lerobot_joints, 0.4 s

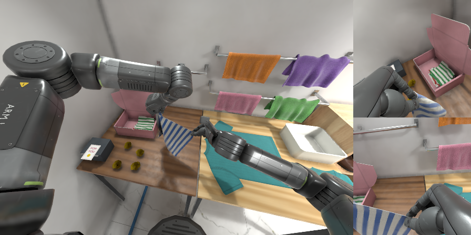R joints 52 35 -66 125 18 -74 112, 458 -15 995, 23 63 -74, 95 -33 2, 0, tips 14 40 125, 16 52 126, 6 45 63, -10 43 56, -22 42 51. L joints 112 22 -107 101 81 -107 164, 489 142 1083, 30 -4 -95, -9 -100 1, 0, tips 14 -41 125, 16 -52 126, 6 -45 63, -10 -43 56, -22 -41 51. Torso joints 337. Base. Head 8 42. Camera 82 11 1435, 72 10 -68, 14 -99 0
{"right_j1.pos": 51.7, "right_j2.pos": 35.4, "right_j3.pos": -65.7, "right_j4.pos": 125.1, "right_j5.pos": 18.3, "right_j6.pos": -74.5, "right_j7.pos": 112.0, "right_grip.pos": 0, "right_thumb_x.pos": 14.4, "right_thumb_y.pos": 39.6, "right_thumb_z.pos": 125.5, "right_index_x.pos": 16.4, "right_index_y.pos": 52.4, "right_index_z.pos": 125.9, "right_middle_x.pos": 6.5, "right_middle_y.pos": 44.8, "right_middle_z.pos": 62.7, "right_ring_x.pos": -10.4, "right_ring_y.pos": 43.0, "right_ring_z.pos": 55.7, "right_little_x.pos": -21.9, "right_little_y.pos": 41.7, "right_little_z.pos": 51.0, "left_j1.pos": 111.8, "left_j2.pos": 22.0, "left_j3.pos": -107.2, "left_j4.pos": 101.0, "left_j5.pos": 80.7, "left_j6.pos": -107.3, "left_j7.pos": 163.9, "left_grip.pos": 0, "left_thumb_x.pos": 13.7, "left_thumb_y.pos": -40.9, "left_thumb_z.pos": 125.1, "left_index_x.pos": 16.5, "left_index_y.pos": -51.9, "left_index_z.pos": 125.8, "left_middle_x.pos": 6.4, "left_middle_y.pos": -44.9, "left_middle_z.pos": 63.0, "left_ring_x.pos": -10.4, "left_ring_y.pos": -43.2, "left_ring_z.pos": 55.7, "left_little_x.pos": -21.8, "left_little_y.pos": -41.4, "left_little_z.pos": 51.1, "t1.pos": 337.2, "forward.pos": 0.0, "left.pos": 0.0, "turn_left.pos": 0.0, "pan.pos": 8.0, "tilt.pos": 42.1}

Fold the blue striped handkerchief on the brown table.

{"right_j1.pos": 61.5, "right_j2.pos": 31.8, "right_j3.pos": -67.1, "right_j4.pos": 126.2, "right_j5.pos": 31.3, "right_j6.pos": -86.3, "right_j7.pos": 102.9, "right_grip.pos": 0, "right_thumb_x.pos": 15.6, "right_thumb_y.pos": 53.7, "right_thumb_z.pos": 120.7, "right_index_x.pos": 18.3, "right_index_y.pos": 39.8, "right_index_z.pos": 121.5, "right_middle_x.pos": 6.5, "right_middle_y.pos": 44.5, "right_middle_z.pos": 63.3, "right_ring_x.pos": -10.6, "right_ring_y.pos": 42.7, "right_ring_z.pos": 55.7, "right_little_x.pos": -21.5, "right_little_y.pos": 41.7, "right_little_z.pos": 51.1, "left_j1.pos": 115.3, "left_j2.pos": 21.9, "left_j3.pos": -114.7, "left_j4.pos": 99.4, "left_j5.pos": 94.4, "left_j6.pos": -106.7, "left_j7.pos": 168.3, "left_grip.pos": 0, "left_thumb_x.pos": 16.1, "left_thumb_y.pos": -54.2, "left_thumb_z.pos": 120.7, "left_index_x.pos": 18.3, "left_index_y.pos": -40.2, "left_index_z.pos": 122.0, "left_middle_x.pos": 6.4, "left_middle_y.pos": -44.9, "left_middle_z.pos": 62.9, "left_ring_x.pos": -10.6, "left_ring_y.pos": -43.5, "left_ring_z.pos": 55.3, "left_little_x.pos": -21.3, "left_little_y.pos": -41.4, "left_little_z.pos": 51.2, "t1.pos": 337.4, "forward.pos": 0.1, "left.pos": 0.0, "turn_left.pos": 0.0, "pan.pos": 8.1, "tilt.pos": 42.1}
